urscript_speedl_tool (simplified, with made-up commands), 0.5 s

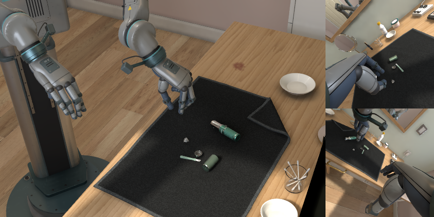R -288 777 998, 0 100 0, 79 0 -61, 93, tips 15 -10 122, 21 103 119, 4 105 123, -13 105 119, -28 101 98. L -6 830 1027, 1 100 0, -91 1 40, 17, tips 15 -31 122, 23 -63 123, 6 -64 123, -9 -31 79, -18 -32 70. Camera 961, -3 63 78, 100 5 0

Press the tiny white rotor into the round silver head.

right: speedl(in_tool([0.000, 0.000, 0.087, 0.00, 0.00, 0.00]), a=5)
right: rq_move(0)
right: set_thumb([0.000, 0.000, 0.000])
right: set_index([0.000, 0.000, 0.000])
right: set_middle([0.000, 0.000, 0.000])
right: set_ring([0.000, 0.000, 0.000])
right: set_little([0.000, 0.000, 0.000])
left: speedl(in_tool([0.001, 0.000, 0.089, 0.00, 0.00, 0.00]), a=5)
left: rq_move(208)
left: set_thumb([0.000, 0.000, 0.000])
left: set_index([0.000, 0.000, 0.000])
left: set_middle([0.000, 0.000, 0.000])
left: set_ring([0.000, 0.000, 0.000])
left: set_little([0.000, 0.000, 0.000])
